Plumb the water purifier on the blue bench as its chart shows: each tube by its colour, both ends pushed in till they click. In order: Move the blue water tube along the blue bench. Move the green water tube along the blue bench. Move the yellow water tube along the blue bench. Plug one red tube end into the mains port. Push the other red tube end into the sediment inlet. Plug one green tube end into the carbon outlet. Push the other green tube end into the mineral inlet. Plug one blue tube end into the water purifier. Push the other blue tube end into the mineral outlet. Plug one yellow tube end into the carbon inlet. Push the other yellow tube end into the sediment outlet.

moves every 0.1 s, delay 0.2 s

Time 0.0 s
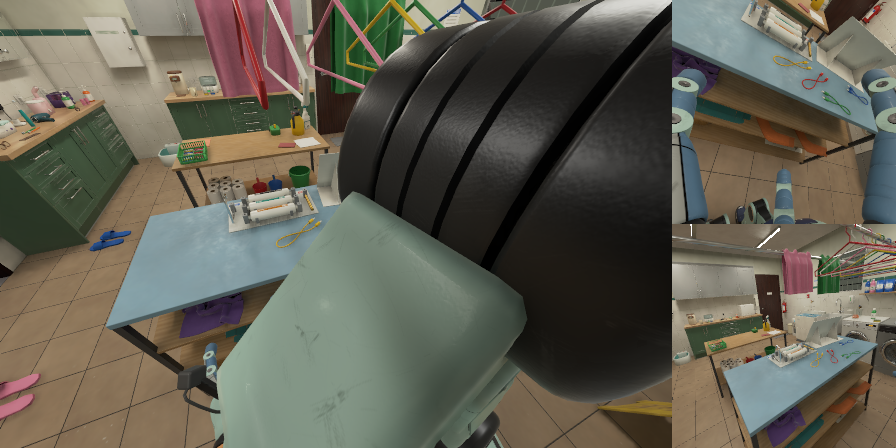C541 R466602293483537591598497520142t500418647i571541647m429541647e517510269 E455541

hold
B500500497
B500500488
B500500476
B500500464
B500500453
B500500444
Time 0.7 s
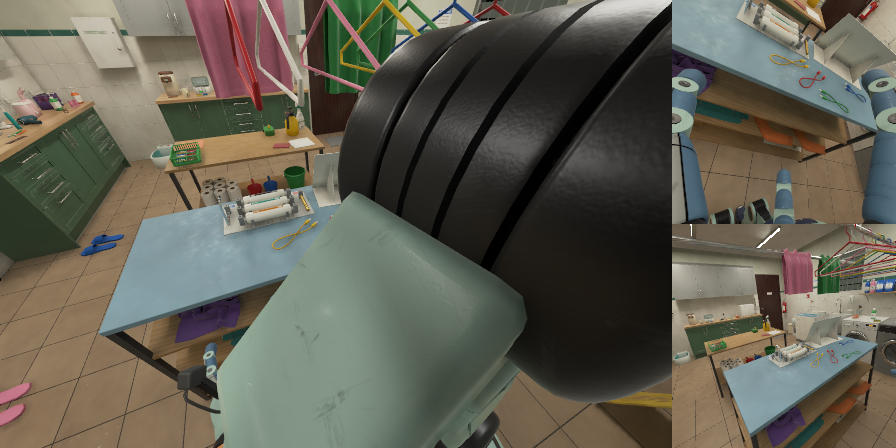C541 R466602293483537591598497520142t500418647i571541647m429541647e517510270 E455541

B500500437
B500500430
B500500425
B500500424
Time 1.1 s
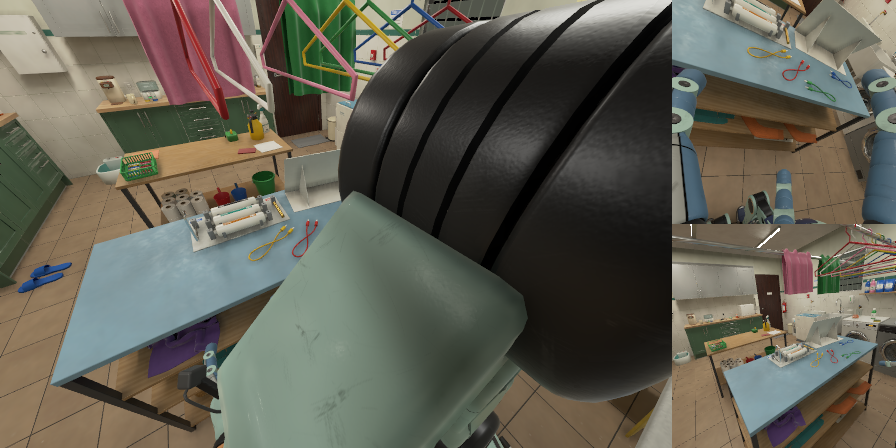C541 R466602293483537591598497520142t500418647i571541647m429541647e517510270 E455541

B500500424
B500500425
B500500428
B500500434
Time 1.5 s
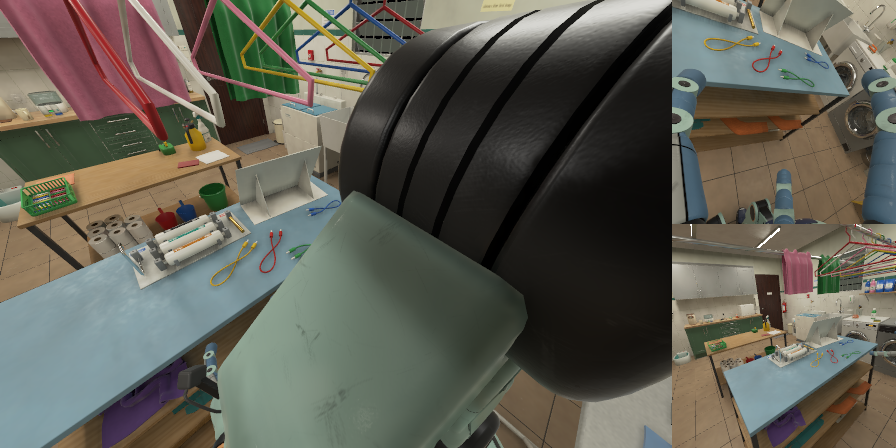C541 R466602293483537591598497520142t500418647i571541647m429541647e517510270 E455541

B500500441
B500500450
B500500460
B500500471
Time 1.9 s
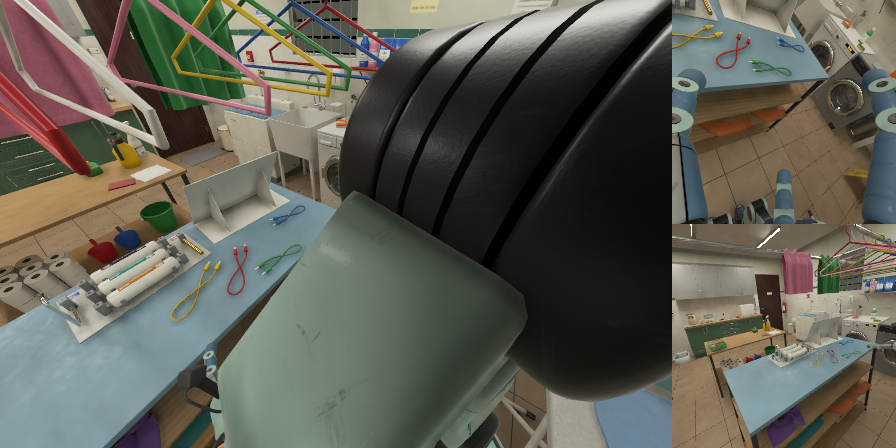C541 R467602293483537591598497520142t500418647i571541647m429541647e517510270 E455541

B500500483
hold
hold
B500500500
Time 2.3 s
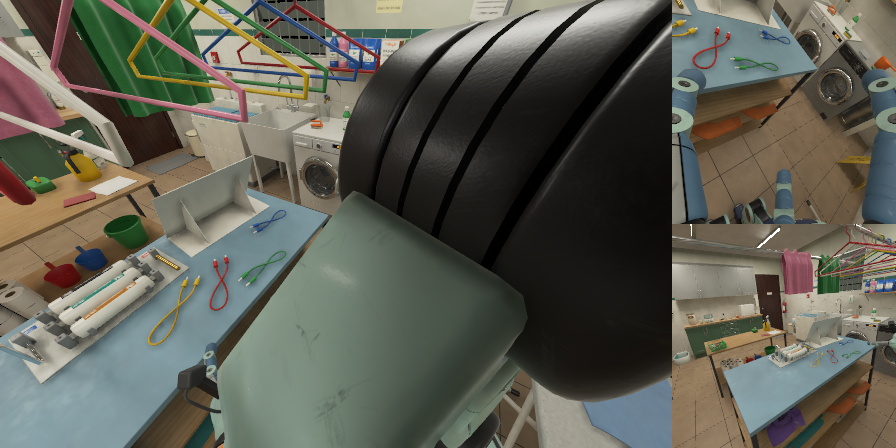C541 R467602293483537591598497520142t500418647i571541647m429541647e517510269 E455541

E512502
E536506
E562510
E574512
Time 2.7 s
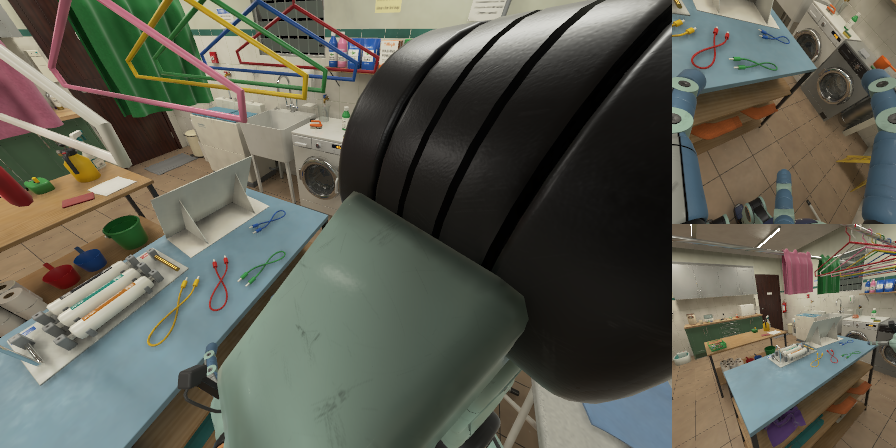C541 R468602294485537592598497518142t500418647i571541647m429541647e518510269 E456541

E564510
hold
hold
hold
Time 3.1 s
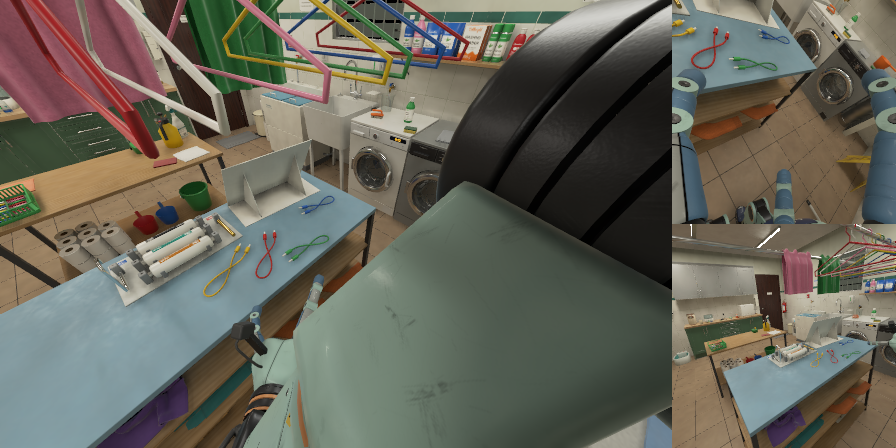C543 R487601301511537592599497489142t500418647i571541647m429541647e528509263 E472544

hold
hold
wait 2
R500502500
R500509499e501509501
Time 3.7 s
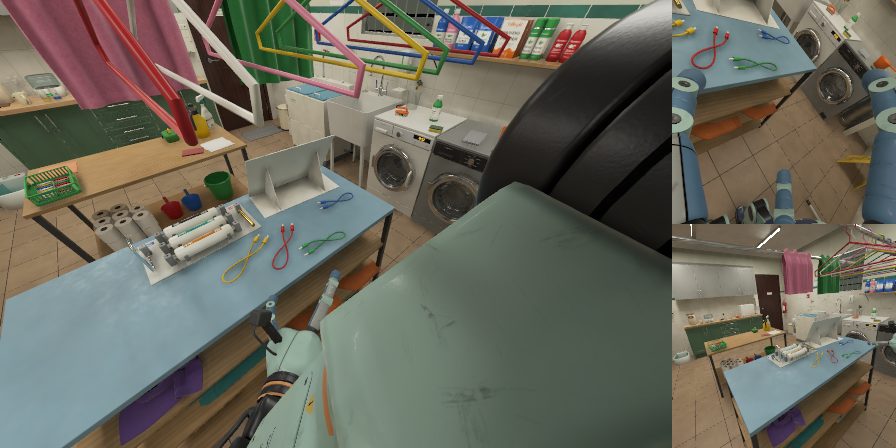C544 R490601301514537592599497486142t500418647i571541647m429541647e530509262 E474544

R500518499e503520503
R501523498e504526503
R501524498500500500500e501525502
R499524501e499523502
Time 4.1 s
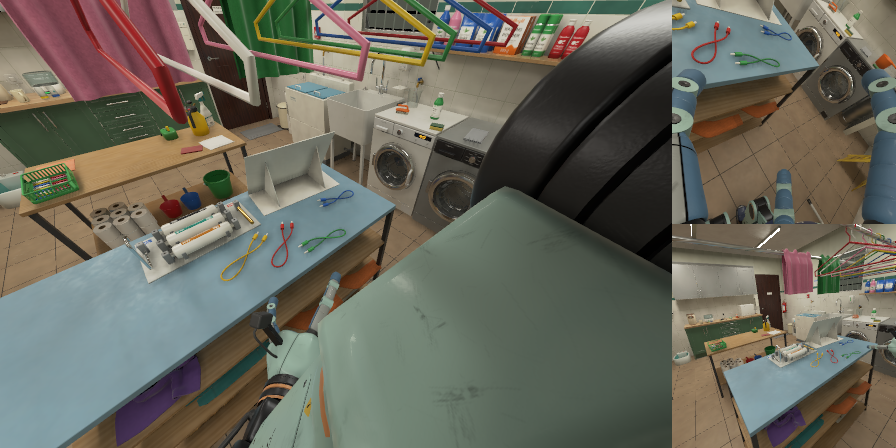C544 R490602301515537592599497486142t500418647i571541647m429541647e529510263 E474544

R498522502e500522502
R500517501e504521502
R500510500e508516503
R500503501
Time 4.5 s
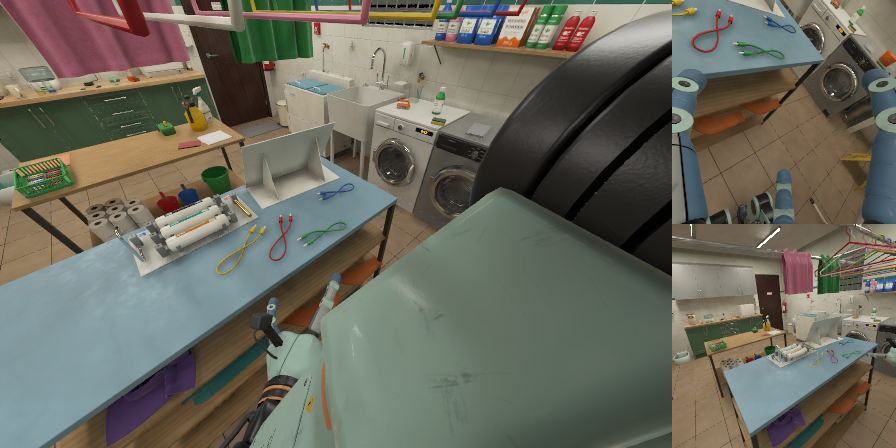C544 R490602300515537592599496486142t500418647i571541647m429541647e530510263 E474544

hold
hold
hold
hold
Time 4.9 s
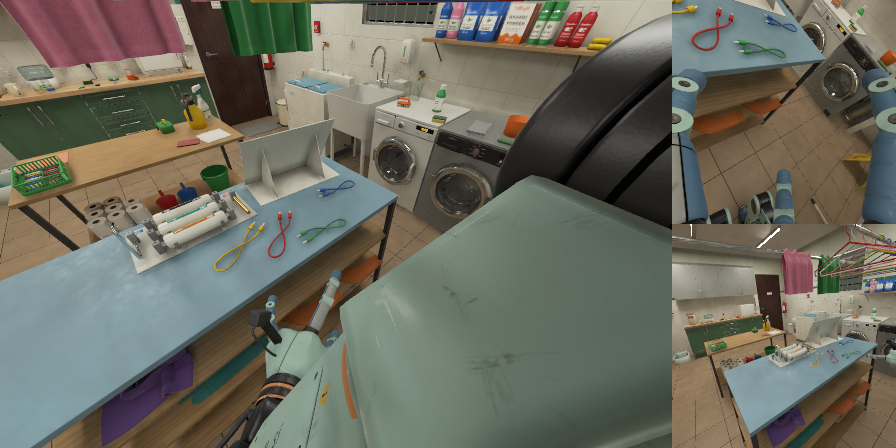C544 R490600300515537592599496486142t500418647i571541647m429541647e532510263 E474544

hold
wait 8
R502504502499507503500t500511500i491495500m509495500
R504507504497515505500t500512500i490494500m510494500
R505508505496518505500t500511500i490495500m510495500
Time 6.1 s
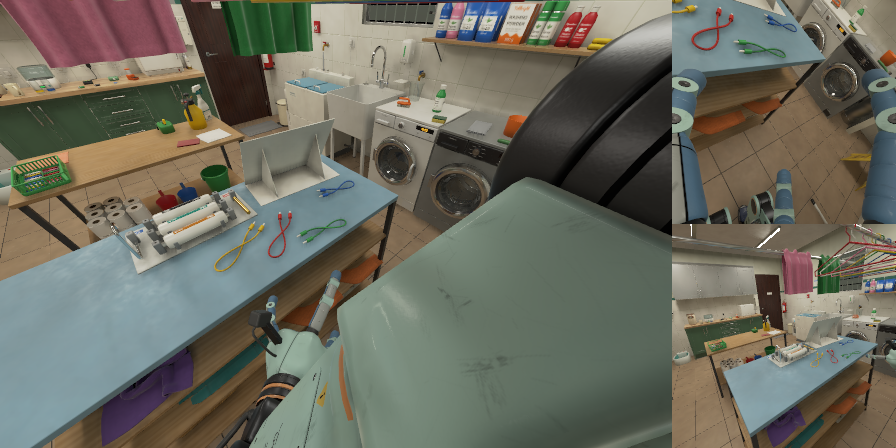C544 R490601301516538591599497484142t500418647i571541647m429541647e530510263 E474544

R505508505496519505500t500507499i491495499m509495499
R505508505497518505500t500506500i491495500m509495500
R504508504497518505500t500505500i491494500m509494500
R503507504497518505500t500506500i490494500m510494500
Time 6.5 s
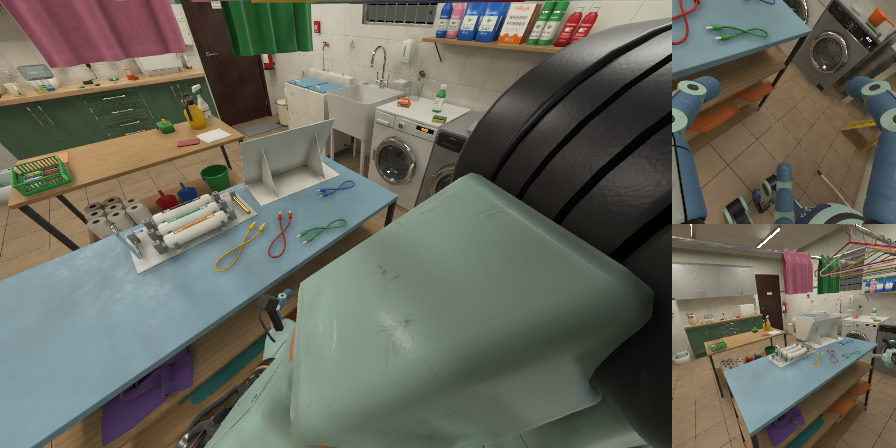C544 R493604302536544582591503458117t500433647i557533647m443533647e525511264 E474544

R503507504498518506500t500507500i490494500m510494500
R503507503498519506500t500508500i490494500m510494500
R502507503498518505500t500508500i490494500m510494500
R500506504498518505500t500508500i490494500m510494500
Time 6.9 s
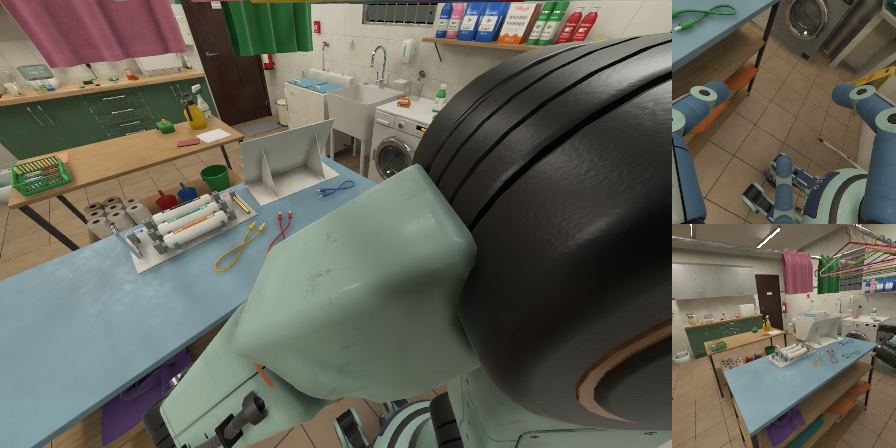C544 R495608304553551568576508435094t500440647i546526647m454526647e521513266 E474544

R500506504499518505500t500508500i489494500m511494500
R500506503499518505500t500508500i489494500m511494500
R499506503499518505500t500511500i489494500m511494500
R498506504499519505500t500512500i489494500m511494500
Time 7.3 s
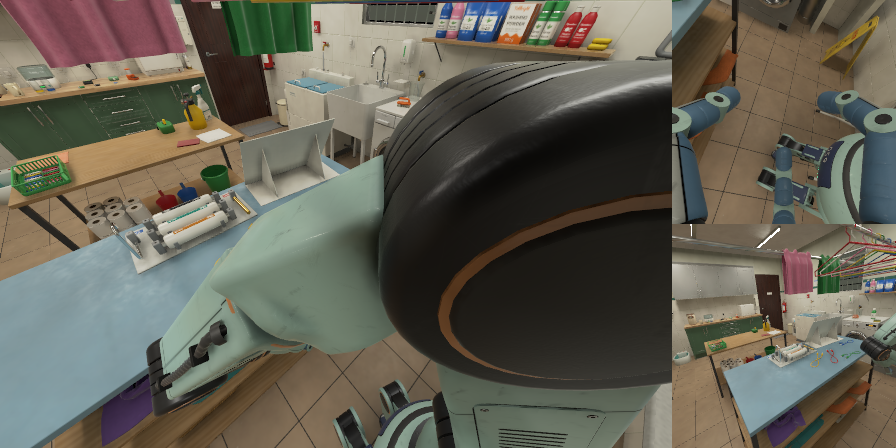C544 R496611305565557550554511417069t500450647i534519647m466519647e517515270 E474544

R498505505500519505500t500512500i489494500m511494500
R497505505500518505500t500512500i495497500m505497500
R496506505500518505500t500513500i495497500m505497500
R495506506500518505500t500513500
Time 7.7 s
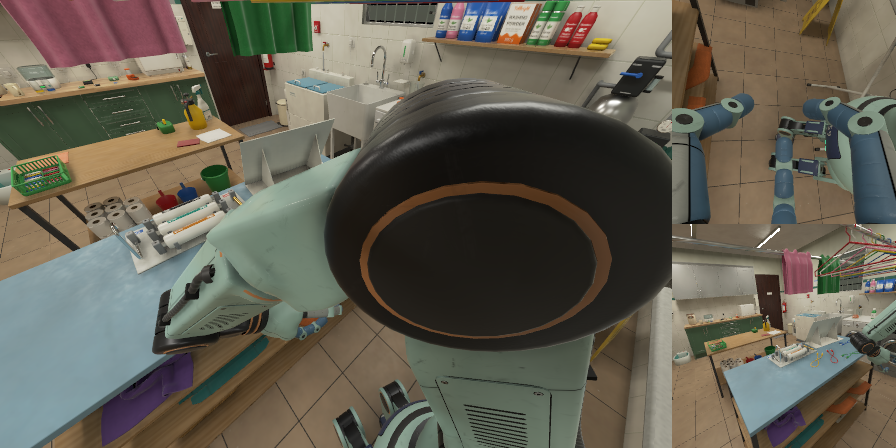C544 R495613306572563530527514405041t500464647i521513647m479513647e514517274 E474544

R495505507500518505500t500504498i492495497m508496497
R495505508500519505500t500512494i482490490m518490490
R494505508500518505500t500502500i501500500m499500500
R493505509501518505500
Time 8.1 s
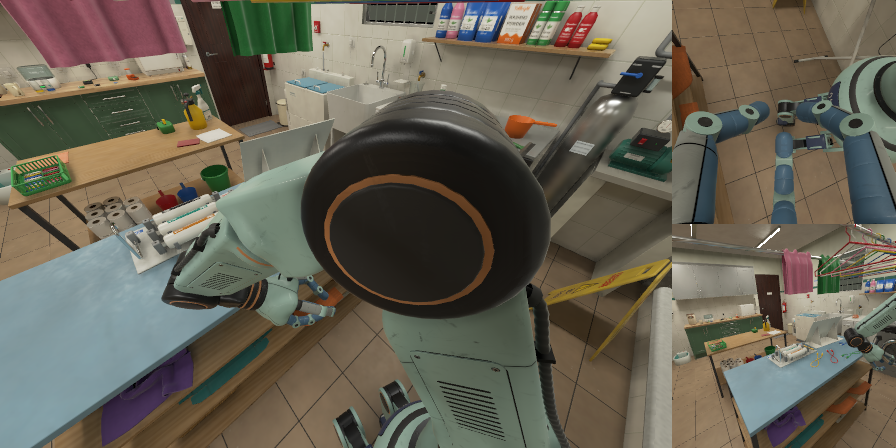C544 R493616308572568509499515401024t500476646i516509646m484509646e511520279 E474544

R493505510501519505500
R494505511500519504500t500499501
R494504512500518504500
R493504513501518504500
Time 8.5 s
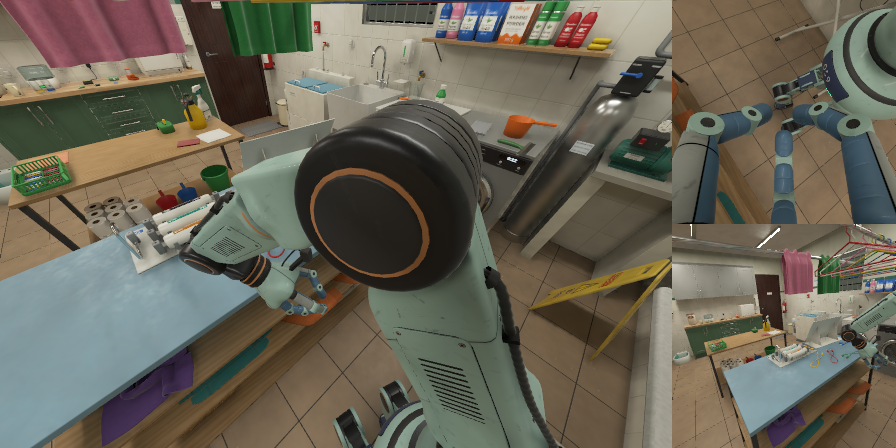C544 R490618312567574490470514406025t500479646i517510646m483510646e510523285 E474544

R493505515501519505500
R493505517501519505500
R493504517501518504500
R493504518501518504500
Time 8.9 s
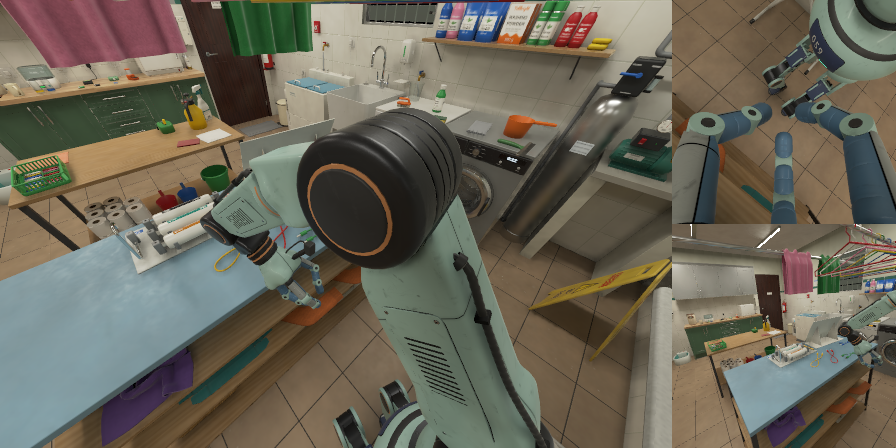C544 R487620318556578473444512418026t500479647i518510647m482510647e510526291 E474544

R494505519501519504500
R494504521501519504500
R495504523501518504500
R495504523501518504500
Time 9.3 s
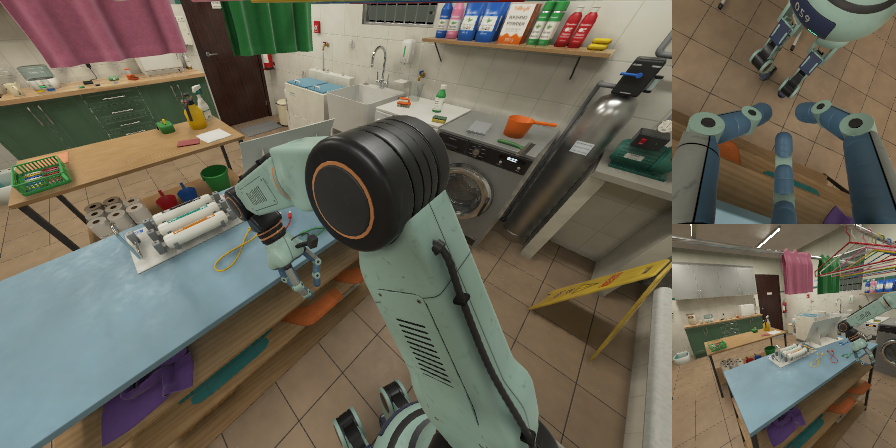C544 R483622325542581460423509437026t500479646i518510647m482510647e510530298 E474544

R496504523501519504500
R497504526501519505500
R498504528501519505500
R499504529501519504500
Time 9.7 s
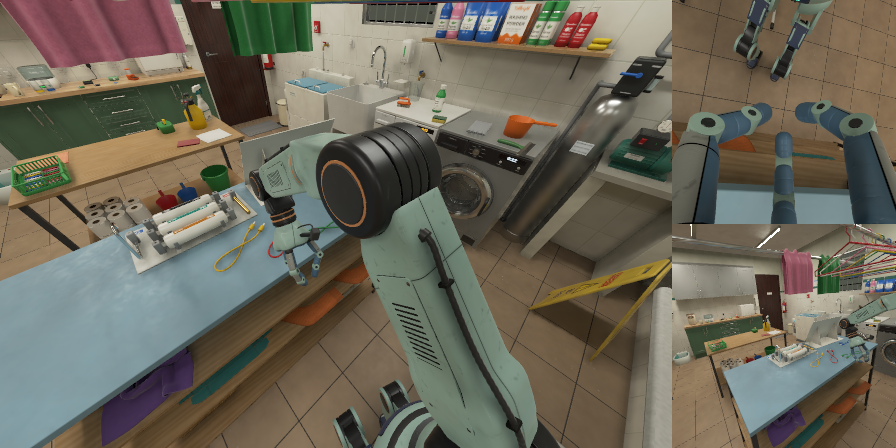C544 R481623335525584451408504461026t500479646i518510647m482510647e513534305 E474544

R501503530501519504500
R502503530501518504500
R503503531501518505500
R505504533501519505500
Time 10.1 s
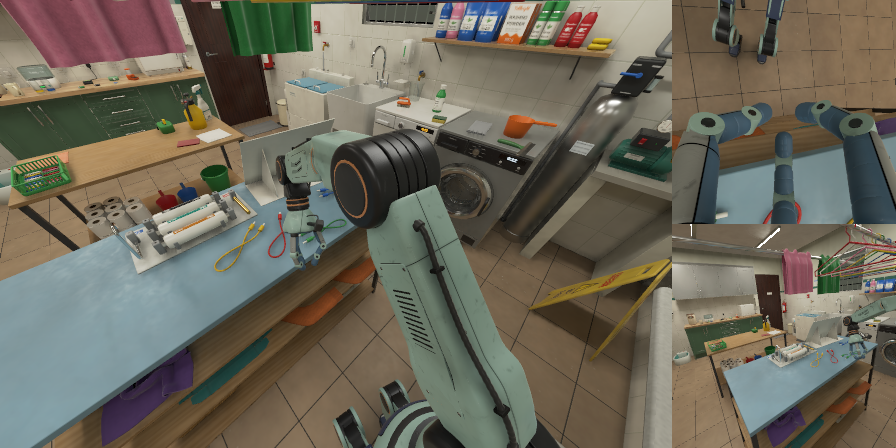C544 R480625348504585448401499489026t500479646i518510647m482510647e516538312 E474544

R507504534501519505500
R508503534501519505500
R509503535501519505500
R512503536501518505500
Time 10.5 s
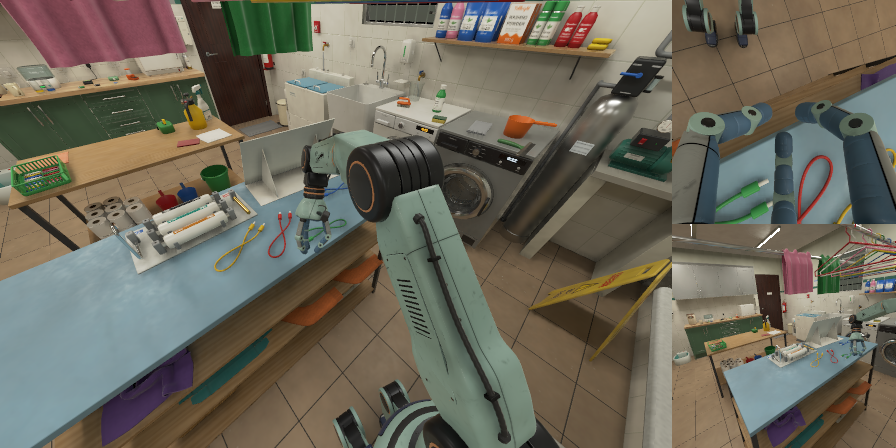C544 R482626363484585450402491517026t500479646i518510647m482510647e522543319 E474544

R515503537501518505500
R517502537501519505500
R518503537501519505500
R521503537501518506500
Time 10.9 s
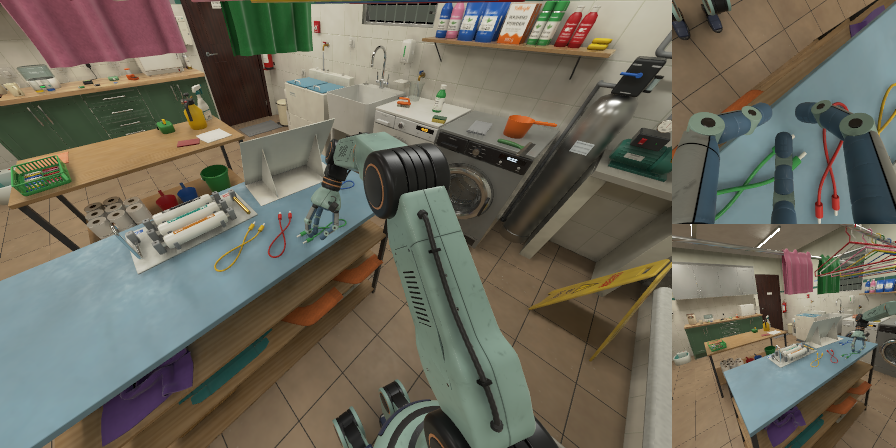C544 R487627379465584458411484543026t500479646i518510647m482510647e529549326 E474544

R523503537501518506500
R526503537502519506500
R529503538502519506500
R531502537501518507500
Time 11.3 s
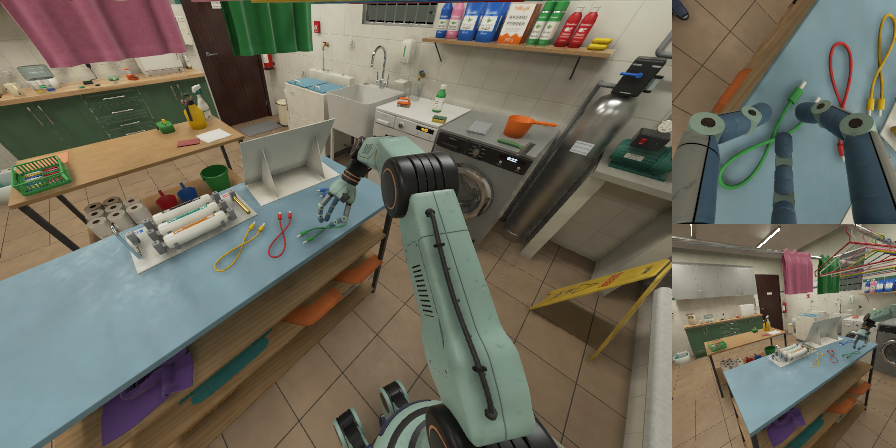C544 R496628396448580471428477566026t500479646i518510647m482510647e538555332 E474544

R533503536501518507500
R536503535502518507500
R540503534503518508500
R541503533502518508500
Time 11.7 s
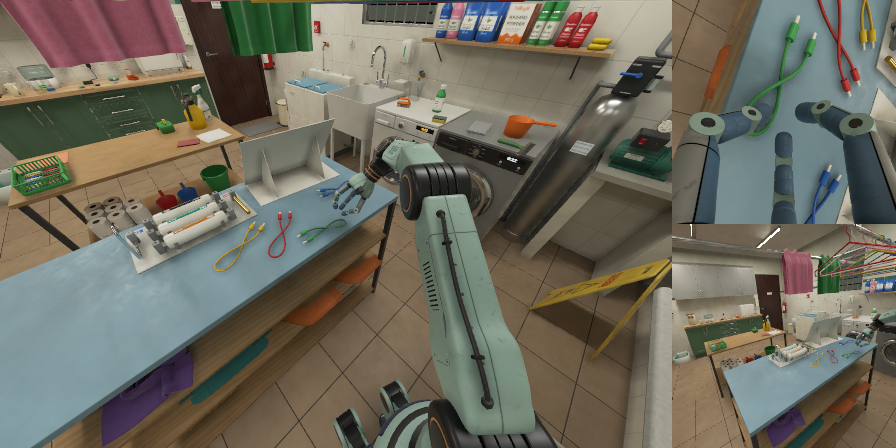C544 R510629412435575488451470582026t500479646i518510647m482510647e549562336 E474544

R538503531502517507500
R524502519501511505500
R508501506
hold
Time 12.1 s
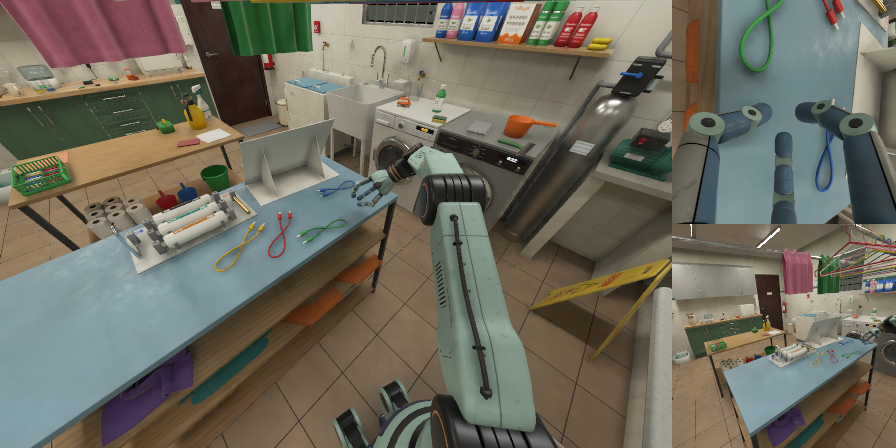C544 R526630426426567507476464590026t500479646i518510647m482510647e558569338 E474544

hold
hold
B502497502
B506492507
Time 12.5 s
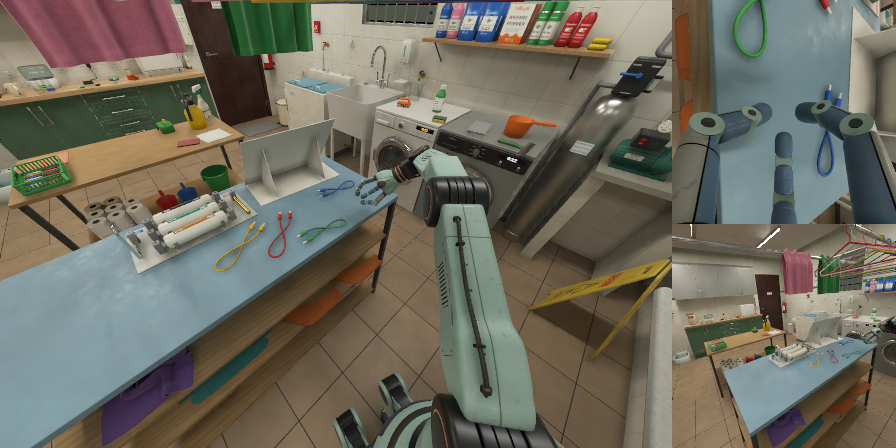C544 R527630427426566509478463590026t500479646i518510647m482510647e559569338 E474544

B511486512
B515481517
B519476521
B522472525
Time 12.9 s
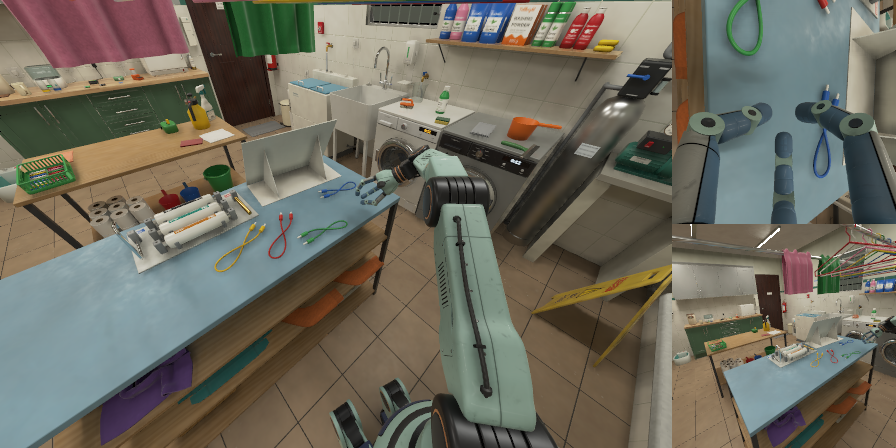C544 R527630427426566509478463590026t500479646i518510647m482510647e559569340 E474544

B524469527
B526467529
B528466530
B528466531
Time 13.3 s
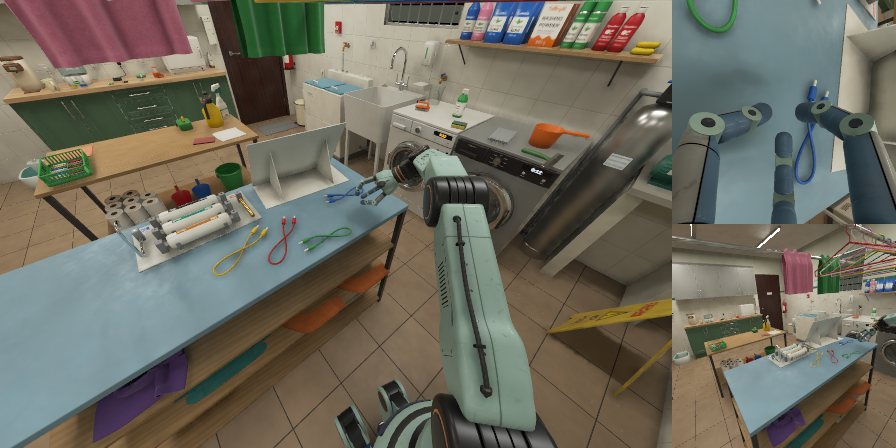C544 R527630427426566509478463590026t500479646i518510647m482510647e559569341 E474544

B528466531
B527467530
B525469528
B522472525
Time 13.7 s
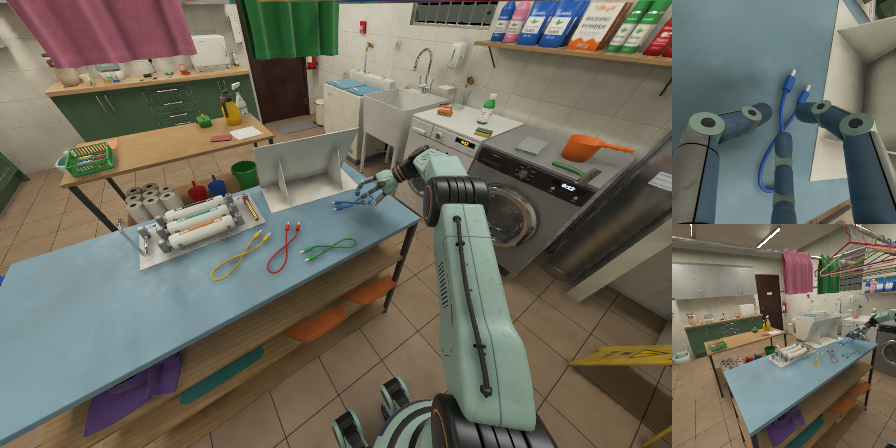C544 R527630427426566509478463590026t500479646i518510647m482510647e559569341 E474544

B518476521
B515480517
B511485513
B507491508
